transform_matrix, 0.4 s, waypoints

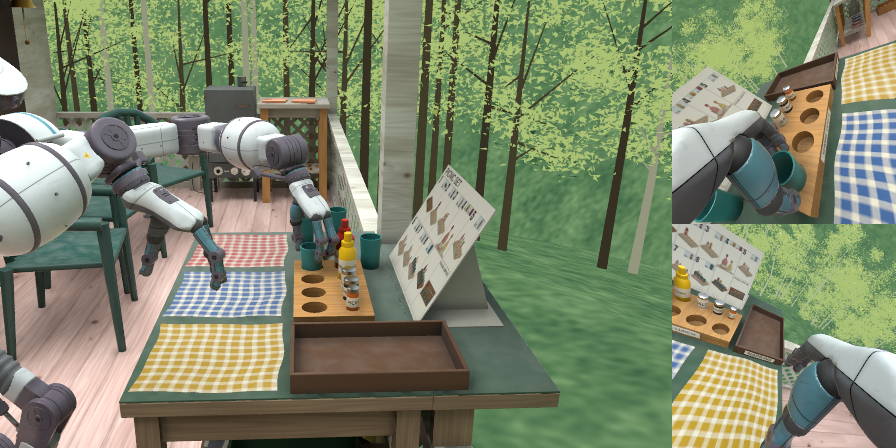R 683 -119 198, 0 0 -100, 100 0 0, 119, tips 21 -14 152, 30 130 154, 6 130 155. L 784 337 90, -1 1 -100, -85 52 1, 65, tips 22 -16 153, 34 -101 155, 9 -102 155. Base. Camera 1215 -1056 633, -24 92 -31, 97 26 1
right matrix: 0.000 1.000 0.000 0.683 1.000 0.000 0.000 -0.119 0.000 0.000 -1.000 0.198; gripper: 0.119; thumb: 0.021 -0.014 0.152; index: 0.030 0.130 0.154; middle: 0.006 0.130 0.155
left matrix: -0.522 -0.853 -0.007 0.784 -0.853 0.522 0.012 0.337 -0.006 0.012 -1.000 0.090; gripper: 0.065; thumb: 0.022 -0.016 0.153; index: 0.034 -0.101 0.155; middle: 0.009 -0.102 0.155
base: 0.000 0.000 0.000

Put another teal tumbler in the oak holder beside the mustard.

left matrix: -0.522 -0.853 -0.007 0.784 -0.853 0.522 0.012 0.337 -0.006 0.012 -1.000 0.097; gripper: 0.076; thumb: 0.022 -0.009 0.153; index: 0.034 -0.107 0.154; middle: 0.009 -0.107 0.155
